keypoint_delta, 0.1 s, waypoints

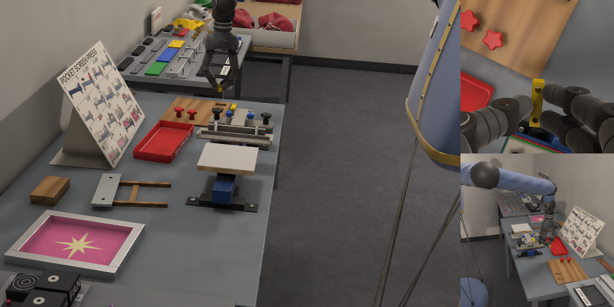R -3 640 1933, -1 100 0, 98 1 20, 7, tips 0 -16 177, 15 14 178, -15 13 178. Base. Camera 801, 2 42 91, 100 -5 0

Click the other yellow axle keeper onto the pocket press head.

R562487412509500506496499495t500510496i500492497m500493497 B500501500
